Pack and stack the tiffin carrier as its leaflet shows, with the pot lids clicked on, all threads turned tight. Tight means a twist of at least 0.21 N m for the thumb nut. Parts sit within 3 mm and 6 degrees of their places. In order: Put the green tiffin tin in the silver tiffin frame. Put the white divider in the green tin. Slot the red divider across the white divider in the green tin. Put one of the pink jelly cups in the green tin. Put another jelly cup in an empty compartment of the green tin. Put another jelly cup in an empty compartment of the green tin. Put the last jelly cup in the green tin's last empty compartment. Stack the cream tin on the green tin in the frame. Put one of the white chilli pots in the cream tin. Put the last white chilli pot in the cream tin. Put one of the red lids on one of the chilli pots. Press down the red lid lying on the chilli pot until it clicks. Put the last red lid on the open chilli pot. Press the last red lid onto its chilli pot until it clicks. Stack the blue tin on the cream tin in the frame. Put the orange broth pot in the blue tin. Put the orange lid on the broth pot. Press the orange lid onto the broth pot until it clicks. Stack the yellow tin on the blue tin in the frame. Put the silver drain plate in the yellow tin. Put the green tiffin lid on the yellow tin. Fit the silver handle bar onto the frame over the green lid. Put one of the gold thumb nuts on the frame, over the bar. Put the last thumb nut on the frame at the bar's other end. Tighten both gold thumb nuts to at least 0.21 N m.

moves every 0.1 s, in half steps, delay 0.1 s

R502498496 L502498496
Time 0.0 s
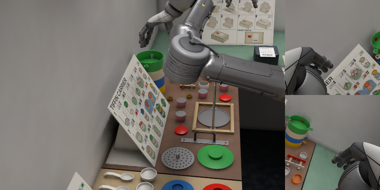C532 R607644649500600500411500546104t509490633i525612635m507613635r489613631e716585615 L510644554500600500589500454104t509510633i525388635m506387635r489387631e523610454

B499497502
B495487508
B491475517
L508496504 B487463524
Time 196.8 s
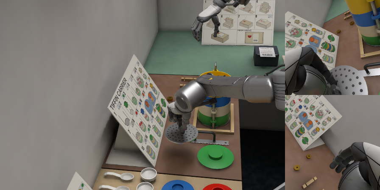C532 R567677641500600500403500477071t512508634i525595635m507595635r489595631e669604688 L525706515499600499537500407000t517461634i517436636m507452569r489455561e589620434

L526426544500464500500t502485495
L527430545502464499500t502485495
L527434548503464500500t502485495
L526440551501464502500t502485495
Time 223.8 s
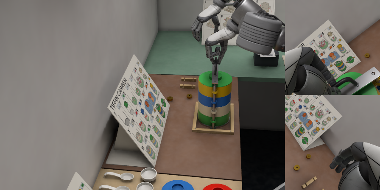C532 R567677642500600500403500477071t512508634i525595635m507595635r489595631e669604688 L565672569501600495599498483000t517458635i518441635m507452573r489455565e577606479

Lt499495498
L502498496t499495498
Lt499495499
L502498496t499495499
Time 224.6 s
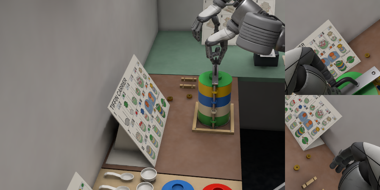C532 R567677642500600500403500477071t512508634i525595635m507595635r489595631e669604688 L565672568501600495599498483000t517458635i518441635m507452573r489455565e577606478

L502506499t499495498
L502512496t499495499
L502514496t499495499
L503508497t499495499
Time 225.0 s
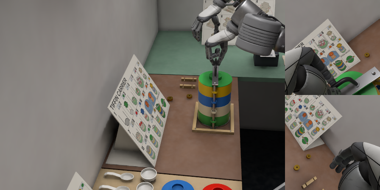C532 R567677642500600500403500477071t512508634i525595635m507595635r489595631e669604688 L565674568501600494599498483000t517458634i518441635m507452573r489455565e576608479

Lt499494498
Lt499494498
L502498499t498495498
Lt498495498
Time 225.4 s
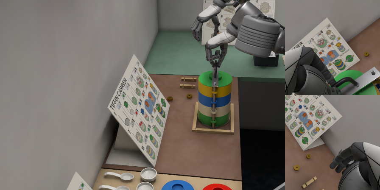C532 R567677642500600500403500477071t512508634i525595635m507595635r489595631e669604688 L565675568501600494599498483000t517458634i518441635m507452573r489455565e576609479

Rt500499500i500501500m500499500 Lt498495498
Rt499495501i498505501m499488498r500493499 Lt498495499
Rt498489501i495512501m499464480r499470489 Lt498495499
Rt497486500i493514500m499457460r500451464 Lt498495499
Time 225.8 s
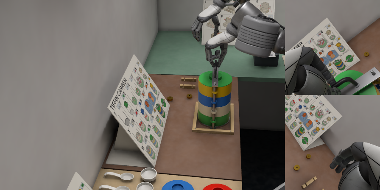C532 R567677642500600500403500477072t511504634i524598636m506587634r489591631e669604688 L565676569501600495599498483000t517458635i518441635m507452573r489455565e576609479

Rt498488499i494511498m501467454r500458448 Lt498494498
Ri498505498m500488468r502478457 Lt498494498
Ri498503499m501497487 Lt498494498
Rm501499494r501499493 Lt498495498
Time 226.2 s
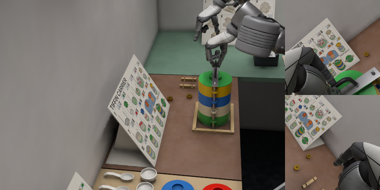C532 R567677642500600500403500477071t509491633i518608636m506548585r489543579e669604688 L565676569501600495599498483000t517458635i518441635m507452573r489455565e576609479

Rt500499500m501499496r500501495 Lt498495498
R498502494t501505501i500496501r500501495 L502498496t499497499i500502499
R491510489t501508501i500492501r500501497 L502500496t500500501i500499500
R484518484t502511501i500489501 Lt500501500
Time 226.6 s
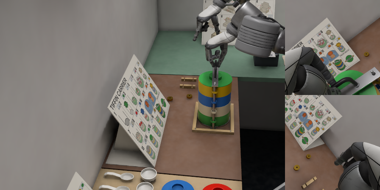C532 R567677641500600500403500477069t509492633i516608636m507547581r489543572e667604687 L565676568501600495599498483000t517458634i518440635m507452573r489455565e576609479

R478522482i499493499 Li500499500
R474528480i500496498 Lt500501499i500499500
R470534476501498502500t501503499i500496499 Lt500501500i500498500
R466540471t501506500i500493500 Lt499505500i499495500
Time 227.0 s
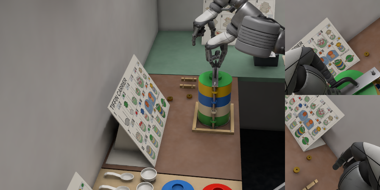C532 R561683638500600500403500476054t511502634i516598635m507547581r489543571e659607686 L565676568501600495599498483000t517459634i518439635m507452573r489455565e576609479

R460542471500498500500t501509500i500491500 Lt499509500i499491500m500501503r500501503
R459544469500498500500t501509500i500489500 L502490499t499510500i499490500m500502504r500501505
R459544469t501508500i500490500 L502472499m500501504r500501505
R458544467500498503500t501508500i500495500e441528476 L501460492500502500500i499497500m500501503e510474490
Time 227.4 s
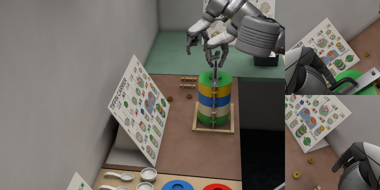C532 R553692633501600500403501475041t512510634i516588635m507547581r489543571e649610683 L565675568501600495599498483008t516467634i517432635m507453575r489456567e576608479

R456542469500496503500t499498500i500499500 L498458481500504500500m500500502r500500502
R456542469t500508499i501489498m500500498r500500498 L487464456503510500500m500500502
R455544467501498502500t500497500i500498500m500501500r499500500 L473474426503518500500
R456544466501498502500t500502499r500500501 L464486405503526500500m500499502
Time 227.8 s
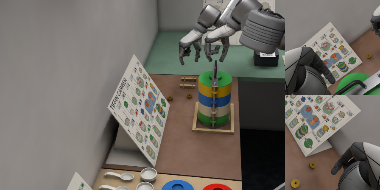C532 R544701626501600500404501473033t513514635i516581635m507547580r489543571e637616678 L563667565500600495598499479013t515470634i516428635m507454578r489456571e578604472

R456540466500496503500t500502500m500500501r500500501 L460496398504530499500
R458540467t501513498i501490498m500500499r500500499 L463504398504532499500e548526375
R456542469498498501500t502524496i503477495m500500496r500500497 L466510401504532499500e555524385
R457544470t500500501i500503500m499500500r500501500 L464516403504532499500e558526398
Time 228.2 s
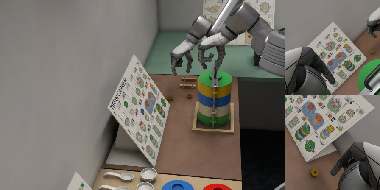C532 R532712619501600500404501471022t514523633i517575635m507547580r489543571e624626669 L553666542500600498590499456014t515470634i516428635m507453580r489456571e589609439

R459544469501498502500t499493501m500500502r500500501 L463520404504528499500e559524411
R462544472m500500502 L464524403503520500500
R467542475500498503500t499495500m500500501 L465526404500510500500
R476540481 L468526407500504500500
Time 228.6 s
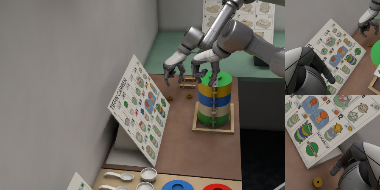C532 R523722612501600500405501469027t514521634i517581635m507547580r489543571e615634661 L545672521500600500580500441014t515470634i516428635m507453580r489456571e602614422

R484538487 L470526410
R491532492 L477520421
R495526497 L482510437
R500518500 L488502460
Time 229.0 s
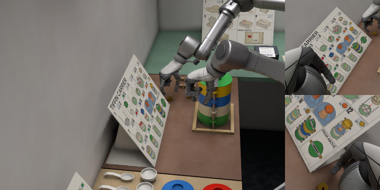C532 R519730609500600500405500469028t514520634i517582635m507547580r489543571e612641658 L538677503500600500580500440014t515470634i516428635m507453580r489456571e610616414

L496498483
L502498499
hold
hold
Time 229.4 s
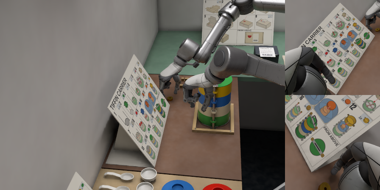C532 R519732609500600500405500469028t514520634i517582635m507547580r489543571e613642658 L537677499500600500580500440014t515470634i516428635m507453580r489456571e611616413

hold
hold
R503498503 L505498506
L504498507
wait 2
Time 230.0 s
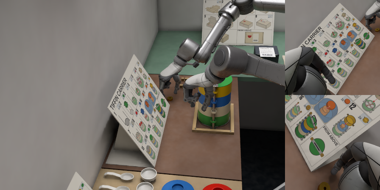C532 R519732610500600500405500469028t514520634i517582635m507547580r489543571e613642658 L537677500500600500580500440014t515470634i516428635m507453580r489456571e611616413

hold
R503510500t501503500i500498500e490502488
R503520500t501505500i500496500e491508486
R503522500t501505500e491520489
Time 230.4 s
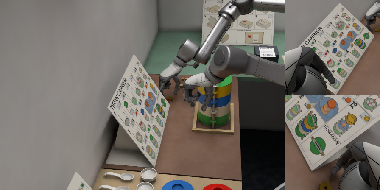C532 R519734610500600500405500469025t514522634i517580635m507547580r489543571e612642657 L537677500500600500580500440014t515470634i516428635m507453580r489456571e611616413

R504520499t501504500i500496500e498520494
R503516500t501503500i500496500e496518493 Le494492508
R504510502t500503500i499496500e495516494
R503502500t500503500i499496500
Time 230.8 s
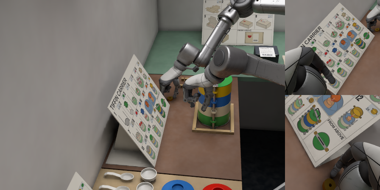C532 R519738610500600500405500469019t515526634i517576635m507547580r489543571e612645657 L537677500500600500580500440014t515470634i516428635m507453580r489456571e611615413

Rt501503500i500496500
Rt501504500i500495500
Ri500495500
Rt501504500i500495500
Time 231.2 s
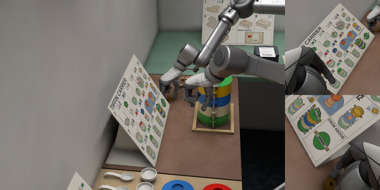C532 R519738609500600500405500469014t515529634i516572635m507547580r489543571e612646657 L537677500500600500580500440014t515470634i516428635m507453580r489456571e611615413

Rt500501500i500499500
Rt500505499i501494499m500500499r500500499
R504496502502500499500t501510497i502490497m500500496r500500497
R504484502t501513497i502487496
R506468501500502500500t501512497m500500497r500500497
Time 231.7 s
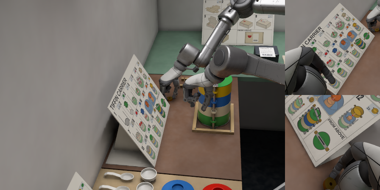C532 R519738610501600501405501469011t515531634i517569635m507547578r489543569e612645657 L537677500500600500580500440014t515470634i516428635m507453580r489456571e611615413

R516446497500504500500t501513497i501488497m500500497r500500497
R531430493500506500500t501514497m500500497r500500497
R541416487500510500500t501514497m500500497r500500497
R548410479500512500500t501513496m500500497r500501497e518444519
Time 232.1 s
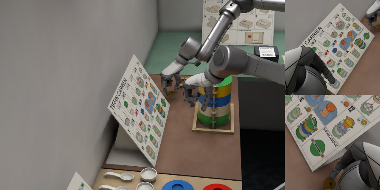C532 R523726609500600501404500472011t515531634i517569636m507547574r489543566e616636662 L537677500500600500580500440014t515470634i516428635m507453580r489456571e611615413

R548408471500512500500t501512496i502487496m500500497r500501497e519436513
R548410463499514498500t501512497m500500497r500501497 L503498500
R544412456500516497500t501512497m500500497
R541412449500516497500t501513497m500501497r500501498
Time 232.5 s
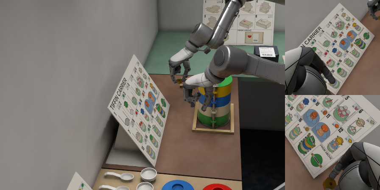C532 R532709603499600500402499481011t515531634i517569635m507547571r489544562e619627665 L537677500500600500580500440014t515470634i516428635m507453580r489456571e611615413

R537416444500516497500t501513496
R533418436502516499500t501513496r500502499e486444465
R531424428502516499500t501513496e479446452
R529428422500518500500t501513497e477448444
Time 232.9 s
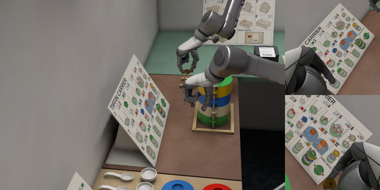C532 R540689589500600500400500495011t515531634i517569635m507548568r489546560e618613658 L537677500500600500580500440014t515470634i516428635m507453580r489456571e611615413

R526434419500518500500
R525440414502516499500
R527446410502514499500
R533456408500514500500e474462421
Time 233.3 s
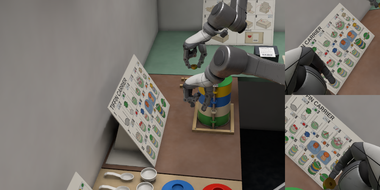C532 R545676571500600501400500507011t515531634i517569635m507548568r489547560e612604644 L537677499500600500580500440014t515470634i516428635m507453580r489456571e611615413

R543466410500514500500e478464420
R551478420500512500500e482474427
R553494438500508500500e486488445
R551510461500506500500e488498460
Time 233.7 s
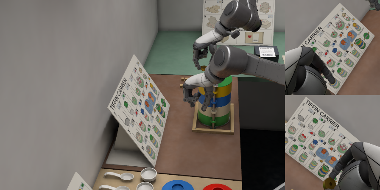C532 R554670552500600500401500517011t515531634i517569635m507548568r489547560e609597630 L537677499500600500580500440014t515470634i516428635m507453580r489456571e611615413

R533520483e489508478
R515524496499502498500
R506516501
hold
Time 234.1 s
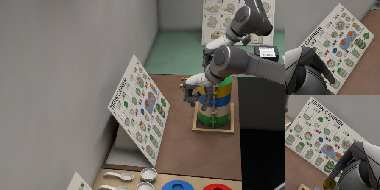C532 R559675548500600500402500519011t515531634i517569635m507548568r489547560e607599627 L537677500500600500580500440014t515470634i516428635m507453580r489456571e611615413

hold
R504498502
R504500502
R507508499
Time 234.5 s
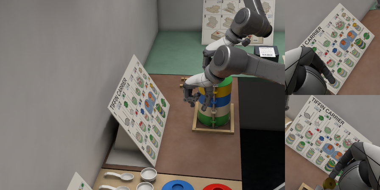C532 R559675548500600500402500519011t515531634i517569635m507548568r489547560e607599627 L537677499500600500580500440014t515470634i516428635m507453580r489456571e611615413

R510514497
R509516498
R504514499
R501514502
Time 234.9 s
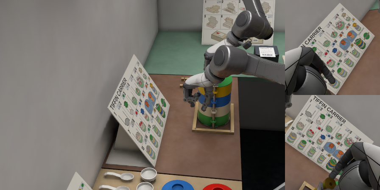C532 R560678548500600500402500519011t515531634i517569635m507548568r489547560e606600627 L537677499500600500580500440014t515470634i516428635m507453580r489456571e611615413

R503512503
R504506502
hold
hold
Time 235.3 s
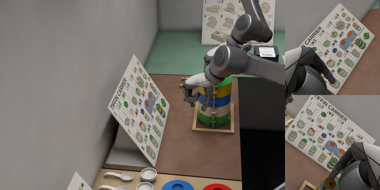C532 R560680548500600500402500519011t515531634i517569635m507548568r489547560e605602627 L537677500500600500580500440014t515470634i516428635m507453580r489456571e611615413

R501504502
R501508502
hold
R504500502
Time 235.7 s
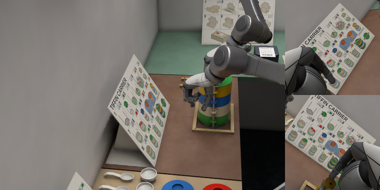C532 R560682548500600500402500519011t515531634i517569635m507548568r489547560e605603626 L537677500500600500580500440014t515470634i516428635m507453580r489456571e611615413

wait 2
Rt501507498i500494498
R503502500t500499500i500499500
Ri500501500
R503498503t500499500
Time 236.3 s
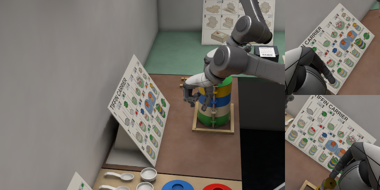C532 R560682547500600500402500519013t515530634i517570636m507548568r489547560e605603626 L537677499500600500580500440014t515470634i516428635m507453580r489456571e611615413

R503482503t500499500i500501500
R504464505500498500500t500499500
R503444516500490500500t499495500i500505500m500500501e522466521
R503432532500482500500t499492500i500508500m500499506r500498505
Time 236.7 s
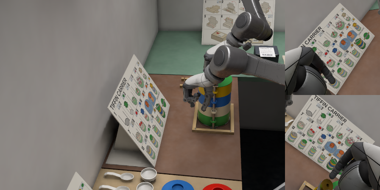C532 R560677548500600500402500518014t515529634i517571636m507548568r489547560e606601627 L537677499500600500580500440014t515470634i516428635m507453580r489456571e611615413

R500434560500474500500t499491500i500509500r500497507
R496446581500468500500m500500507r500497507
R492466592500464500500m500500506r500499506
R488488590500462500500m500500505r500500504e551516593
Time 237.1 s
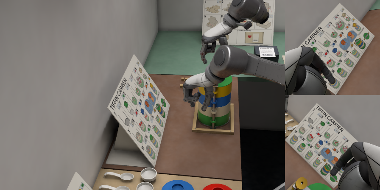C532 R559664564500600501400500494028t514520634i517581636m507548576r489543568e618596648 L537677500500600500580500440014t515470634i516428635m507453580r489456571e611615413

R486510584500464500500m500500504r500500503
R485524577500464500500m500500502
R485536570500464500500
R482544564499464498500
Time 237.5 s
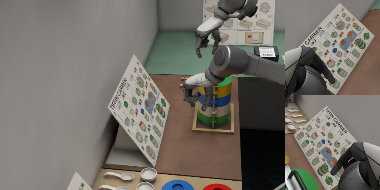C532 R556669580500600501406500467029t513519634i517581636m507547580r489543571e627603664 L537677499500600500580500440014t515470634i516428635m507453580r489456571e611615413

R483550558499464498500
R485554551498464501500e513532528
R487556547498464501500
R486558543500464500500
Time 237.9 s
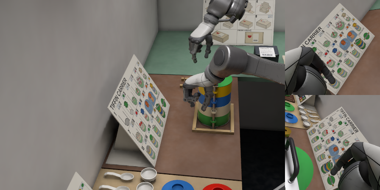C532 R552681591500600500418500442029t513519634i517581636m507547580r489543571e631609670 L537677500500600500580500440014t515470634i516428635m507453580r489456571e611615413

R485562541500464500500
R486564540500464500500
R486566537500464500500
R488570536501464502500
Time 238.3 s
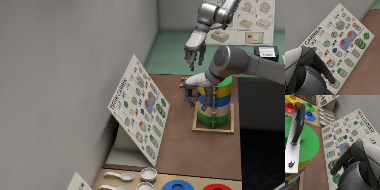C532 R548695600501600500437501423029t513519634i517581636m507547580r489543571e629618672 L537677500500600500580500440014t515470634i516428635m507453580r489456571e611615413

R488574536501462502500
R488576536500462500500
R488584533500464500500
R488588533500464500500e475582482
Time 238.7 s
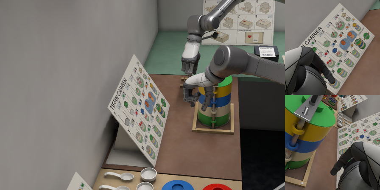C532 R545712607500600500460500408029t513519634i517581636m507547580r489543571e625634672 L537677500500600500580500440014t515470634i516428635m507453580r489456571e611615413

R491588530501468502500e474576478 Le494506502
R493578524501474502500e478568477
R497562515501484502500e484554480
R499544506500492500500e489536483
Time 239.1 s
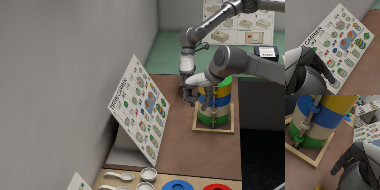C532 R543729612500600500478500402029t513519634i517581636m507547580r489543571e622648668 L537677500500600500580500440014t515470634i516428635m507453580r489456571e611615413

R501520502
hold
hold
hold
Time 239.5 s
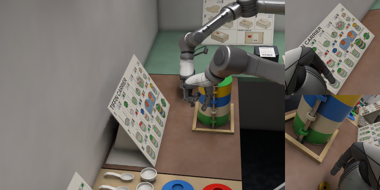C532 R543732612500600500479500402029t513519634i517581636m507547580r489543571e621650668 L537677500500600500580500440014t515470634i516428635m507453580r489456571e611615413

R503508500501500502500t500502500i499498500
R502520499t501505500i500495500
R502524499i500495500
R503520500t501505500i500494500
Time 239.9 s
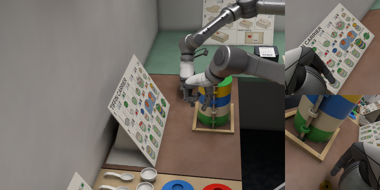C532 R543736612500600501480501402023t514523634i517577636m507547580r489543571e621652667 L537677500500600500580500440014t515470634i516428635m507453580r489456571e611615413

R503514500t501504500i500495500
R503508500t501504500i500494500
Rt501504500i500494500
Rt501504500i500494500
